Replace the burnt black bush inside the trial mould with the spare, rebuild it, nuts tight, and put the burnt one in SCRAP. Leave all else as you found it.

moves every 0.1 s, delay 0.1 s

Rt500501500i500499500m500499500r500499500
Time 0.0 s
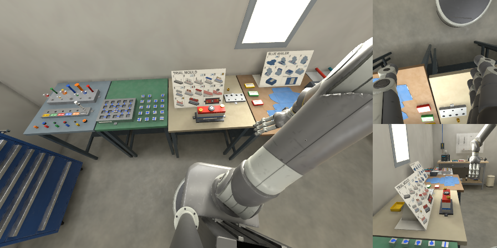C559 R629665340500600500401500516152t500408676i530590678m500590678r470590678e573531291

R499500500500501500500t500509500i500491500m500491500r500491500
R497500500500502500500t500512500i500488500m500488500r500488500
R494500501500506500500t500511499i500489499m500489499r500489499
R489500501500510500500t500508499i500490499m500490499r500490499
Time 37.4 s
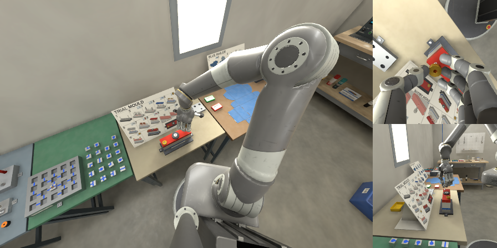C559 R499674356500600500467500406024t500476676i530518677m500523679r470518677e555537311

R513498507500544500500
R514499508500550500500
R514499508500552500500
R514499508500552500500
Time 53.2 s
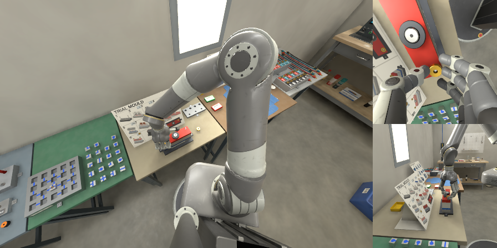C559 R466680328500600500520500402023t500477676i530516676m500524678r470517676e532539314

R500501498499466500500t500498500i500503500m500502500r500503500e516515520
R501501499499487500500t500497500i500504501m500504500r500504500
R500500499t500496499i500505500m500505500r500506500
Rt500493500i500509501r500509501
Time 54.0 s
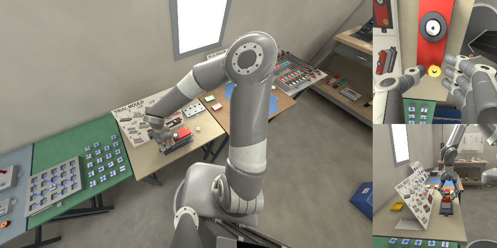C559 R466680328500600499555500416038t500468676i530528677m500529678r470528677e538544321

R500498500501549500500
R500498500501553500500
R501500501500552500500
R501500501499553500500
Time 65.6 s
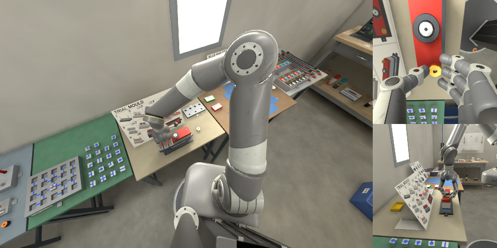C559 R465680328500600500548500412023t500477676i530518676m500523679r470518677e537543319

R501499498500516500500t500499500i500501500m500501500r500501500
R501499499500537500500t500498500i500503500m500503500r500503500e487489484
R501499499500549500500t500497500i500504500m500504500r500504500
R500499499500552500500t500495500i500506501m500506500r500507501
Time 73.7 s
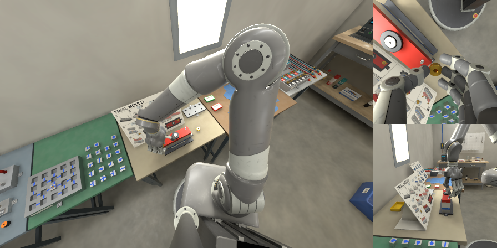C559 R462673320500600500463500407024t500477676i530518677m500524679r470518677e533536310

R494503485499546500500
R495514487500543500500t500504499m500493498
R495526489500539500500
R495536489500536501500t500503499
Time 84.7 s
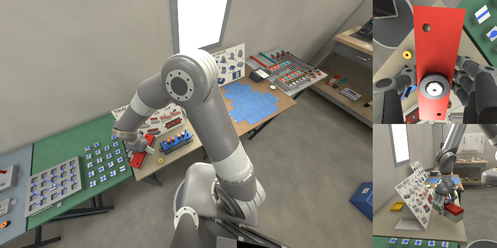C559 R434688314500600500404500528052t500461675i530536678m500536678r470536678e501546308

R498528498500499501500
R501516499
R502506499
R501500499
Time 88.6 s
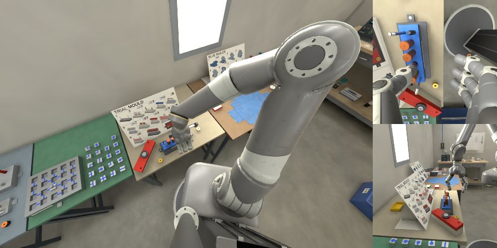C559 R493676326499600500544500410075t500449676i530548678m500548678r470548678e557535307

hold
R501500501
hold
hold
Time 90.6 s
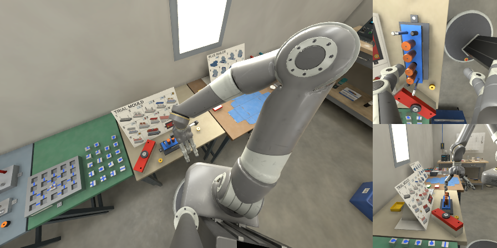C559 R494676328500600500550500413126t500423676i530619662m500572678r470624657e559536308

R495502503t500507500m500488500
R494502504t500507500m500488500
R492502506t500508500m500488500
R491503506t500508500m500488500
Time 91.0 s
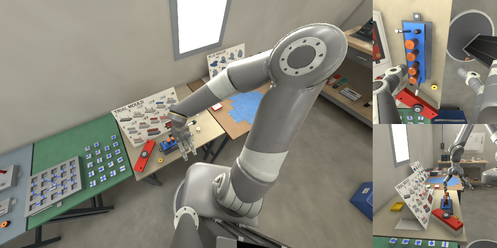C559 R491677329500600500550500413105t500431676i530619662m500559678r470624657e558537311

R491503506t500509500m500488498
R490503506t500509500m500488493
R491503507t500509500m500488487
R490503508t500510500m500488484
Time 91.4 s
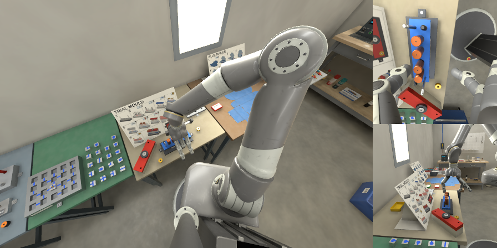C559 R487679332500600500550500413080t500440676i530619662m500543674r470624657e555540315

R490503507t500510500m500489489
R491503506t500509498m500492494
R491503506t500511490m500497498
R491503506t500512486m500497499
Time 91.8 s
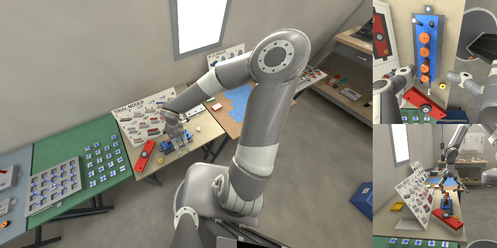C559 R483680335500600500550500413057t500450675i530619662m500531660r470624657e552542319

R493504505t500512484
R494505504t500511489
R495504503t500508496
R497504502t500497505i500504496m500496499r500498502
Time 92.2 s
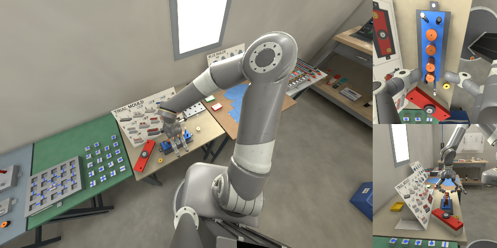C559 R479682337500600500550500413040t500465658i530619662m500529660r470624657e549545322

R497505502t500494505i500505495m500499500r500501500
R497505502t500500499m500500501
R498504502m500502501
R499504501
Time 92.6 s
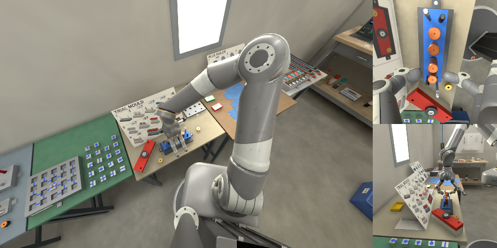C559 R478684338500600500550500413040t500464661i530619662m500527660r470625657e548547324

R499505500t500503498
R499505500t500503499i500505496
R499505501
R500505501i500505496
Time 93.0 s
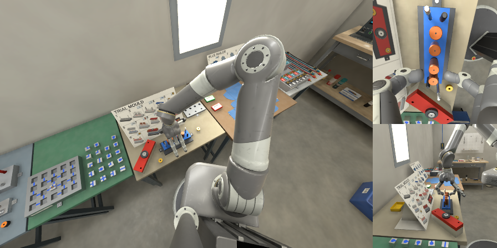C559 R477687339500600500550500413038t500468658i530620661m500529660r470624658e547548325

R500505500i500504496
R500505500t500501500
R500505500
R500505499i500501499
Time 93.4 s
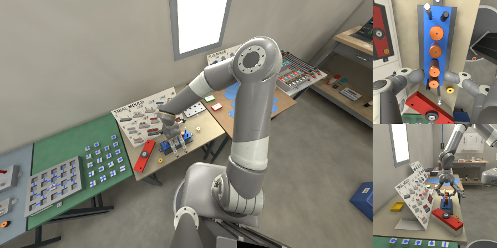C559 R477689339500600500550500413037t500469658i530624657m500529660r470624658e546549327

R500505499
R501505500
R501505501
R500505500
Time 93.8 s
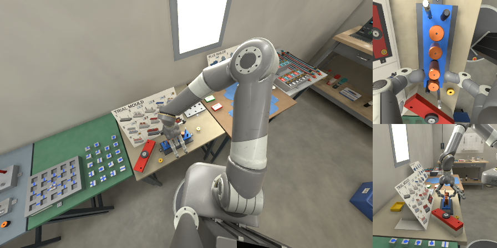C559 R477691339500600500550500413036t500469658i530625657m500529660r470624658e545550328

R500505500
R500505500
R500504500
R500503500
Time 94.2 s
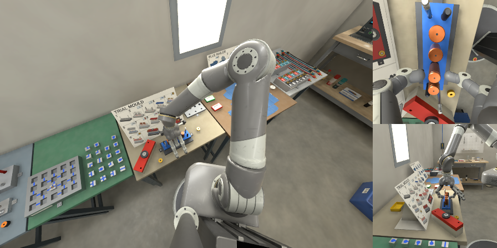C559 R477694339500600500550500413036t500469658i530625657m500529660r470624658e544552329

hold
hold
Rt500503500m500496500r500501499
Rt500512500m500488500
Rm500488500
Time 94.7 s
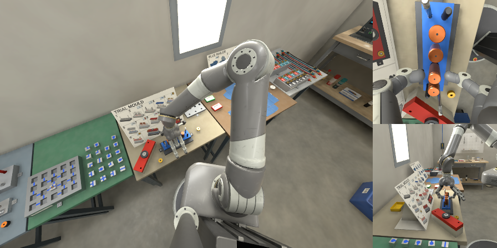C559 R477694339500600500550500413036t500469658i530625657m500528660r470624658e543552330

Rt500510500m500494500
Rt500497499m500499499
Rt500497498i500497503m500494496r500499500
Rt500500497i500493506m500490494r500496503
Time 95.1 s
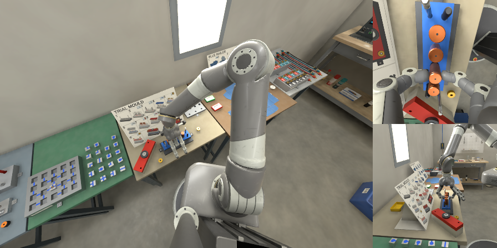C559 R477694339500600500550500413021t500478659i530625657m500521661r470623658e543552330

R500501499t500503497i500493506m500490495r500492506
Ri500492506m500493497r500493506
Rt500506498i500492506m500492497r500495504
Ri500492506r500498502
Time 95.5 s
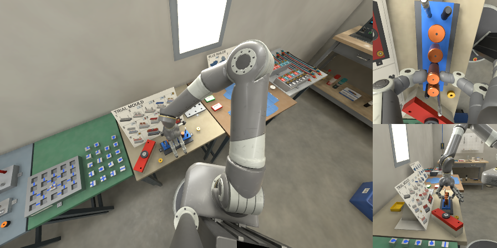C559 R477695339500600500550500413020t500475657i530618663m500518659r470612668e543552330

Rt500506498i500492505r500497502
Ri500492505m500491497
R500499500i500492505
R500495500i500492505
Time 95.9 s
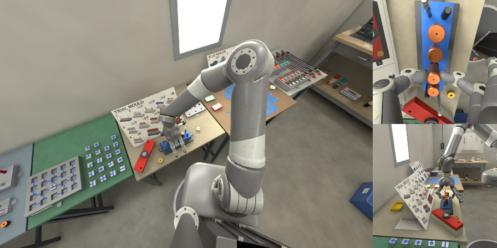C559 R477695339500600500550500413019t500476657i530608669m500518660r470607671e543552330

R500490500i500492505
R501484500
R501480500
R500479500
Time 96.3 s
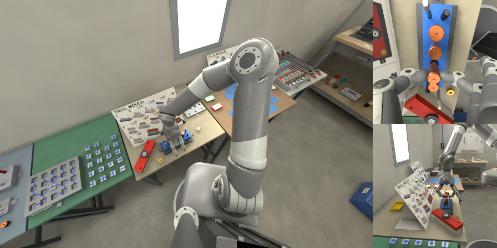C559 R477690339500600500550500413019t500476657i530599675m500518660r470606672e545550327

R500479500
R509481503500503500500
R519483506500506500500
R531489510500510500500
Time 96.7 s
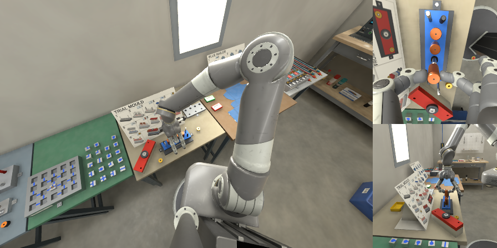C559 R479681339500600500548500412019t500476657i530598675m500518660r470606672e549544322

R540495513500513500500
R544498514500514500500
R544499514500514500500
R543504513500514499500
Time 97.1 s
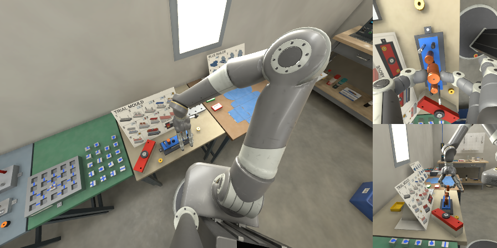C559 R495678345500600500531501405019t500476657i530598675m500518660r470606672e559540314

R540511513500513499500e518503498
R533523511500511500500
R525535508500509500500
R522540507500508499500
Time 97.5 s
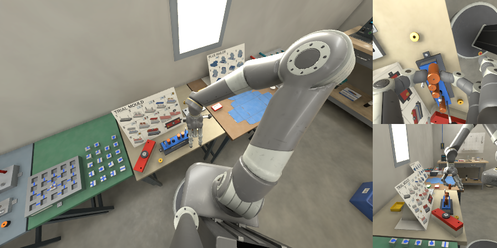C559 R513684350499600500512500401019t500476657i530598675m500518660r470606672e568541313

R520539507500507499500
R515534505501505500500
R510528503501503500500
R504519501i500500499m500490495
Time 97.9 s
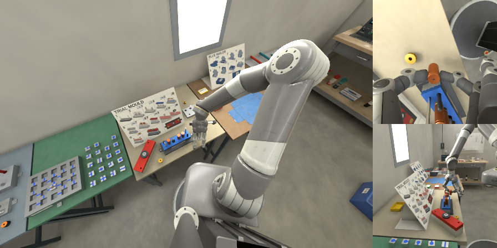C559 R521701353500600500501500400019t500476657i530598676m500518660r470606672e568550323

R500511500
R500507499
R500506500t500504499i500498501m500492496r500501499
Rt500502500i500499501m500497499r500501500
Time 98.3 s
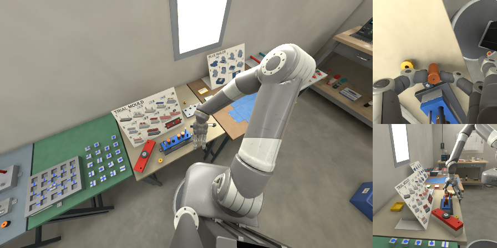C559 R523708353500600500500500400019t500476657i530598675m500518660r470606672e567554328

R500501500t500499500i500500501m500501500
Rt500498500i500501500m500502500r500502499
Rt500497500m500503500
R500500500t500496500m500504500r500499501
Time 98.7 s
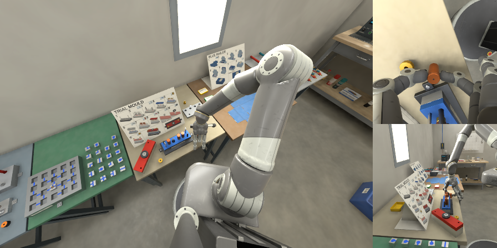C559 R522708354500600500500500400022t500474658i530598676m500519661r470606672e566554328

Rt500491500i500512493m500511500r500508495
Rt500494500i500519488m500509500r500513491
Rt500497500i500520487
Ri500514490r500506495
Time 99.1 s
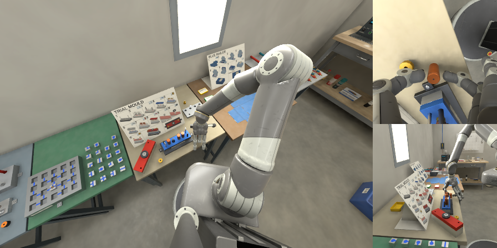C559 R522709354500600500500500400036t500468658i530607671m500528661r470612668e566554328

Ri500510492r500508493
Ri500506494r500507494
Ri500505496
hold
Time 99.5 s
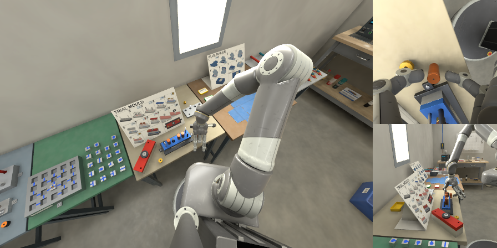C559 R522708354500600500500500400039t500468657i530622659m500530661r470622660e566554328

hold
R500496500
R500491500
R500485500
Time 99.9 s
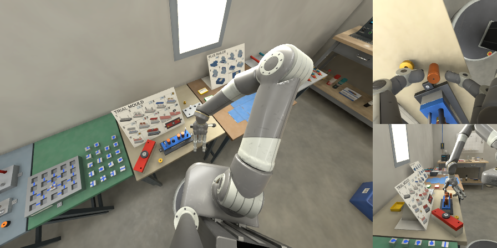C559 R522708354500600500500500400039t500468658i530625657m500530661r470624657e566554328

R499479499
R493470497500497500500
R484464495500494500500t500504500m500496499
R476462493500492500500t500503499i500499501m500495498r500499501
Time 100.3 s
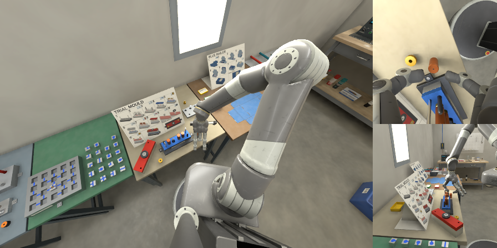C559 R521698353500600501502501400039t500468658i530625657m500530661r470624657e568548321

R471463491499491500500t500503500i500500499m500496499r500501500
R467467489499489500500t500502499i500499501m500495498r500499501
R463474488499488500500t500506498i500496504m500490496r500496504
R458488487500486500500t500500501i500501500m500499500r500500499
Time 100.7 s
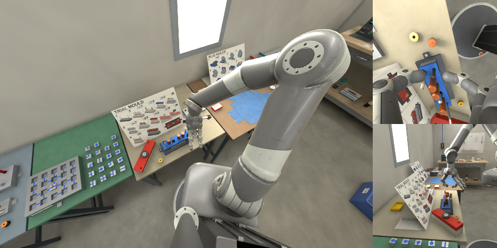C559 R509682349500600501516500401031t500471657i530624657m500525659r470625657e565540312

R454501486500485500500t500504499i500497502m500494499r500499501
R453509485499485501500t500499501i500502498m500506503r500503497
R455513486499485501500i500503498e476517525
R464517488500488500500i500503497r500501499e476518524
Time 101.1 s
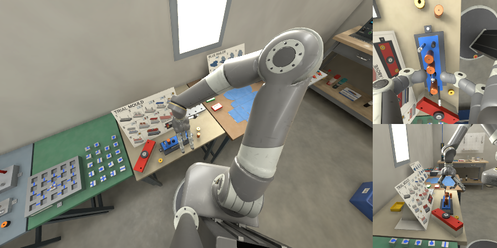C559 R489680343500600500538500407023t500474657i530620661m500520658r470624658e555542318

R475520492500492500500i500504496r500504497
R487519496500496501500i500502498
R497517499r500502498
R501517499
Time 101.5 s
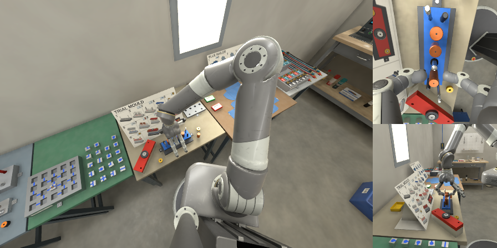C559 R477689339501600500550499413030t500472657i530624657m500526660r470624658e546549327

R501517500
R500514500
R500510500
hold
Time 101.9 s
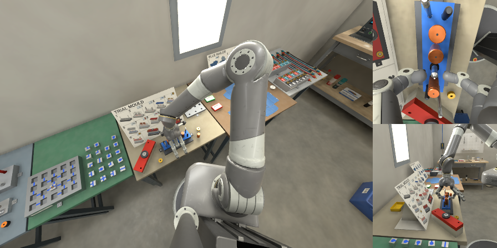C559 R477696339500600500550500413030t500472657i530624657m500526660r470624657e543553330

R501501500
hold
Rt500505500m500495500
hold
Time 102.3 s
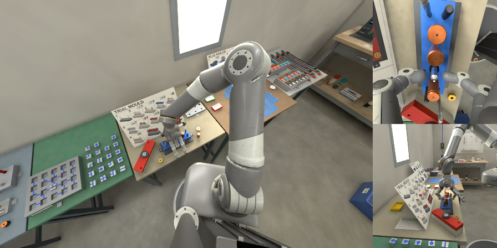C559 R477697339500600500550500413030t500472657i530624657m500526660r470624657e542554331

hold
Rt500503500m500495500
Rt500503500m500495500
Rm500495500
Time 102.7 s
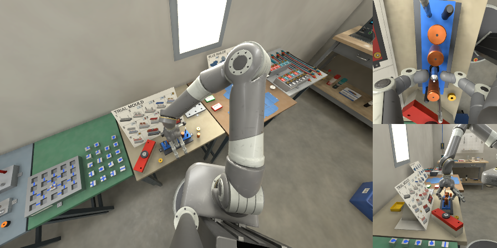C559 R477697339500600500550500413020t500477658i530624657m500520660r470624657e542554331

Rt500503500m500495500
Rt500504500m500495500
Rt500504500m500495500
Rt500499500m500499500
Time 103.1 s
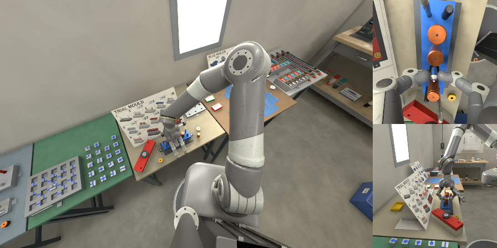C559 R477697339500600500550500413012t500480658i530624657m500515660r470624657e542554331

Rt500503498i500497503m500494496r500497503
R500500500t500506495i500493506m500488492r500493506
Rt500510494m500484490r500493506
Ri500492506r500492506
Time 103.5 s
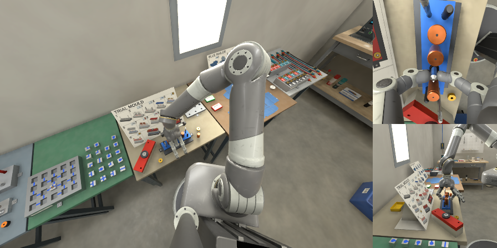C559 R477697339500600500550500413009t500481657i530621661m500513659r470621661e542554331

Rt500510496i500492506m500484492r500492506
Ri500492506r500492506
Ri500492505r500492505
Ri500492505m500484491r500492505
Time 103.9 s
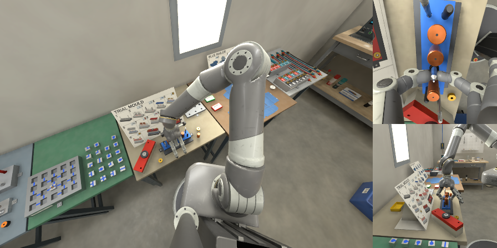C559 R477697339500600500550500413008t500481657i530612667m500513659r470612668e542554331

Ri500492505r500493505
R500498500i500492505r500492505
R500496500i500492504m500485492r500495503
R500494500t500508495r500501499
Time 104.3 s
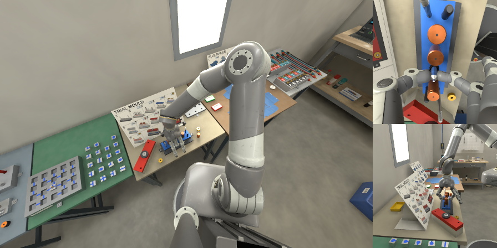C559 R477697339500600500550500413008t500481658i530602673m500513660r470603674e542554331

R500491500i500496502m500486492r500501499
R500494500i500496502r500499500
R500501500
R500505500t500508496r500497501
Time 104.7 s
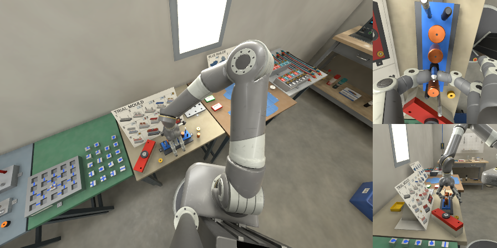C559 R477695339500600500550500413008t500482657i530596676m500513660r470601674e543552330

R500506500i500499500r500496502
R500504500t500504498m500493496r500499501
R500502500t500500499i500501500m500499500r500502499
Rt500498500m500501500
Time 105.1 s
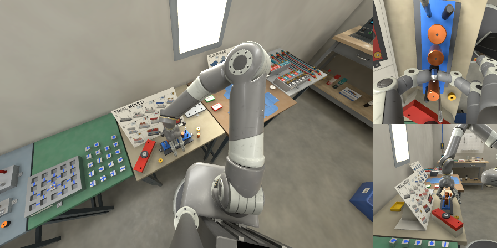C559 R477697339500600500550500413009t500481658i530594676m500513660r470599675e542554331

Rt500497500m500502500
Rt500496500m500503500
Rt500492501i500508496m500510500r500507496
Rt500492500i500515491m500511500r500515491
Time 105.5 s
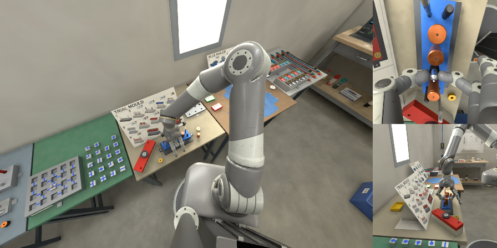C559 R477697339500600500550500413015t500478658i530596676m500516660r470601674e542554331

Rt500495500i500516490m500508500r500516489
Ri500515490r500514490
Ri500515489r500510492
Ri500512491r500508494
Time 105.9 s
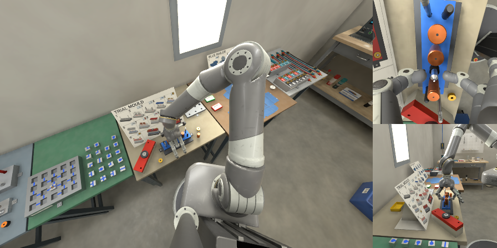C559 R477697339500600500550500413030t500472658i530614666m500525660r470618662e542554331

Ri500508493
R500502500r500502498
R500505500i500502498r500502498
R500507500
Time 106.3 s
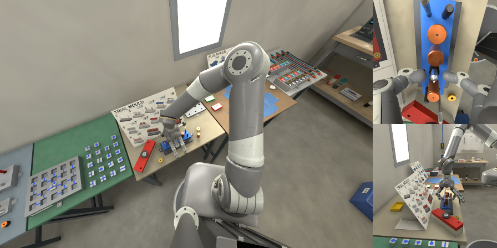C559 R477698339500600500550500413031t500472658i530623658m500525660r470622659e542554331

R500508500
R500506500
R500503500
hold
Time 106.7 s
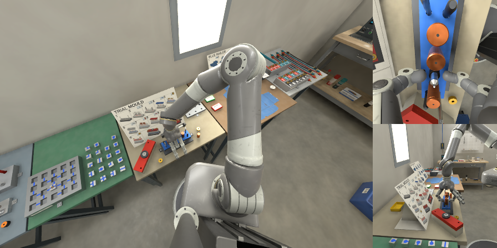C559 R477701339500600500550500413031t500472658i530625657m500525660r470622659e541556333

hold
Rt500509500m500491500
Rt500501500m500498499r500502498
Rt500504498i500496503m500494497r500500499
Rt500503500i500500501m500495500r500503498
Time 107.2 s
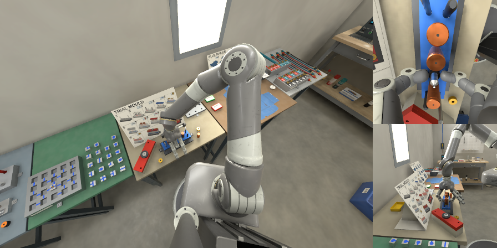C559 R477701339500600500550500413022t500475658i530625657m500521660r470622660e540556333

Rt500507501m500496501
Rt500503501i500502498m500502501
Rt500500499i500500501m500497498r500501499
Rt500502497i500494505m500490495r500494505
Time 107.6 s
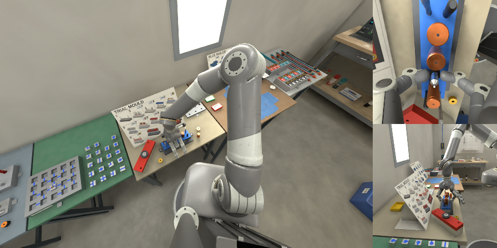C559 R477701339500600500550500413019t500478658i530624657m500521660r470624657e540556333

Rt500506495i500493506m500485492r500493506
Ri500492506r500492506
Rt500509496i500492506m500487494r500492506
Ri500492506r500492506
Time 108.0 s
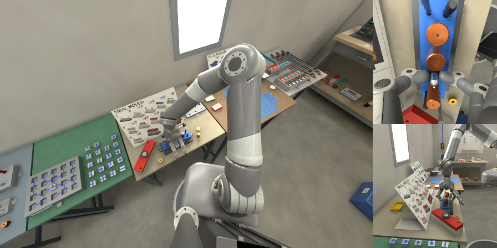C559 R477701339500600500550500413016t500478657i530617663m500517658r470616663e540556333

Ri500492505r500492505
Ri500492505r500492505
Ri500492505r500492505
R501496500i500492505r500492505
